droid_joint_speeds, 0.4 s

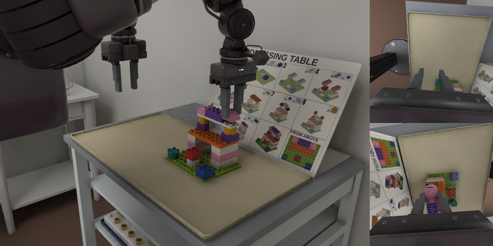R joints 113 14 -119 82 -70 25 68, 543 -72 153, 0 0 -100, -100 4 0, 31. L joints 136 43 -130 124 -67 23 -108, 405 191 186, 0 0 -100, 100 -4 0, 37. Torso joints 684. Base. Camera -60 -610 422, 60 72 -35, 77 -64 0

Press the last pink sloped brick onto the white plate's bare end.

[0.00, 0.01, 0.00, 0.01, 0.00, 0.00, 0.00, 1.00, -0.01, -0.02, 0.01, 0.00, 0.00, 0.00, 0.02, 0.67, 0.000, 0.000, 0.000, 0.000]
